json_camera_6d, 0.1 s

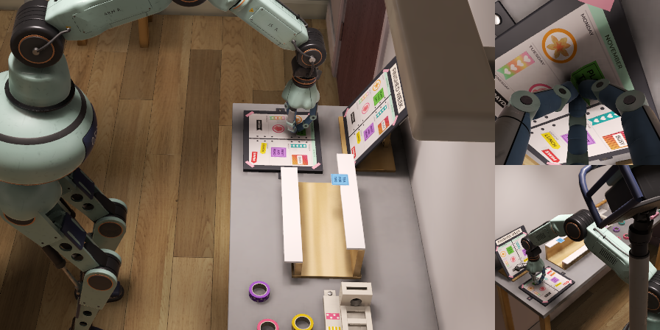R 124 -102 2149, -10 71 70, 52 64 -57, 0, tips 0 -7 147, 8 5 147, -6 4 148. Base. Camera 1467, 4 -71 -70
{"arm": {"position": [0.124, -0.102, 2.149], "rotation": [0.851, -0.303, 0.429, 0.516, 0.636, -0.573], "gripper": 0.000, "thumb": [0.000, -0.007, 0.147], "index": [0.008, 0.005, 0.147], "middle": [-0.006, 0.004, 0.148]}, "base": [0.000, 0.000, 0.000]}

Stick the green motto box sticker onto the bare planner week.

{"arm": {"position": [0.126, -0.097, 2.152], "rotation": [0.830, -0.258, 0.494, 0.524, 0.664, -0.533], "gripper": 0.000, "thumb": [0.000, -0.003, 0.145], "index": [0.002, 0.001, 0.144], "middle": [0.001, 0.000, 0.144]}, "base": [0.000, 0.000, 0.000]}
